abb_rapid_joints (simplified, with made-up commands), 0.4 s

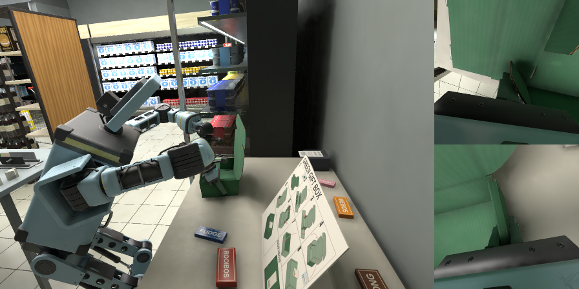R joints 137 13 -111 101 -107 77 -78, 558 -44 29, 44 -14 -89, -21 -98 5, 13. L joints 140 47 -114 101 -81 77 -138, 531 264 25, -1 1 -100, -16 -99 -1, 0. Torso joints 311. Base. Camera 386 -962 604, 16 92 -35, 98 -20 -7
T_ROB_R: MoveAbsJ [137.1,13.3,-111.4,100.7,-107.0,76.9,-77.8], v10, fine, tool0;
T_ROB_R: g_MoveTo 13.1;
T_ROB_L: MoveAbsJ [139.6,46.5,-114.3,100.7,-80.9,76.8,-138.5], v10, fine, tool0;
T_ROB_L: g_MoveTo 0.0;
Set_torso [311.1];
Set_base [0.0,0.0,0.0];

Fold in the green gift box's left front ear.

T_ROB_R: MoveAbsJ [136.4,12.9,-112.5,100.9,-108.9,76.4,-76.6], v20, fine, tool0;
T_ROB_R: g_MoveTo 11.3;
T_ROB_L: MoveAbsJ [138.4,40.0,-113.6,93.6,-77.8,75.1,-139.6], v150, fine, tool0;
T_ROB_L: g_MoveTo 0.3;
